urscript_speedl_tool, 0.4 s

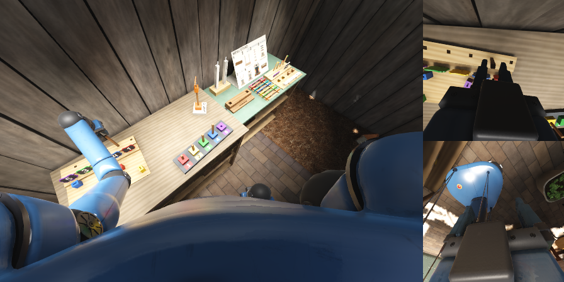R 186 793 82, 0 100 1, 99 0 14, 94. L -604 668 408, -19 94 29, 84 0 55, 28. Base. Camera 1649, 0 88 48, 100 0 0

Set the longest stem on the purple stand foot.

speedl(in_tool([0.000, 0.000, 0.000, 0.00, 0.00, 0.00]), a=5) # right
rq_move(0) # right
speedl(in_tool([-0.024, 0.002, 0.069, 0.00, 0.00, 0.00]), a=5) # left
rq_move(179) # left
set_base([0.000, 0.000, 0.000])
